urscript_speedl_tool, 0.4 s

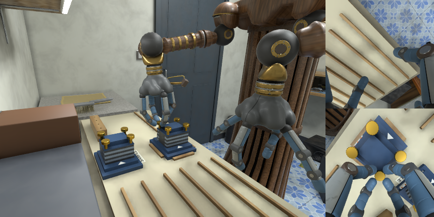R -7 264 671, 12 99 -3, -88 9 -46, 26, tips 0 -23 179, 23 0 179, 0 23 179, -23 0 179. L 256 276 435, 0 100 0, 87 0 49, 88, tips 0 54 179, 146 0 158, 0 -54 179, -146 0 157. Camera 391, 1 31 95, 100 -2 0

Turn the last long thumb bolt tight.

speedl(in_tool([0.000, 0.000, 0.004, 0.00, -0.01, 0.38]), a=5) # right
rq_move(250) # right
set_thumb([0.000, 0.035, -0.028]) # right
set_index([-0.055, 0.000, -0.040]) # right
set_middle([0.001, -0.053, -0.040]) # right
set_ring([0.052, 0.000, -0.038]) # right
speedl(in_tool([0.000, 0.000, 0.000, 0.00, 0.00, 0.00]), a=5) # left
rq_move(140) # left
set_thumb([0.000, 0.000, 0.000]) # left
set_index([0.000, 0.000, 0.000]) # left
set_middle([0.000, 0.000, 0.000]) # left
set_ring([0.000, 0.000, 0.000]) # left
